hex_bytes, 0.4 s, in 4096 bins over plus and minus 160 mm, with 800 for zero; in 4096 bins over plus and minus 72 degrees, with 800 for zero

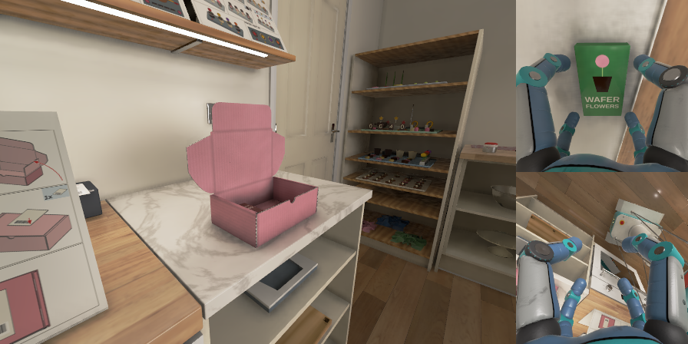R 304 -28 138, -1 100 -1, -79 -1 -61, 61, tips 0 -38 123, 38 0 123, 0 37 123, -37 0 123. L -600 220 324, 0 100 0, 100 0 8, 90, tips 0 52 123, 52 0 123, 0 -52 123, -52 0 123. Base. Head 24 14. Camera 256, 0 24 97, 100 0 0

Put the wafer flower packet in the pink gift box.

8008008008008008008268008008008008008008008008008008008008037F98DF800800800479800800800800800800800800800800800800800800800800800
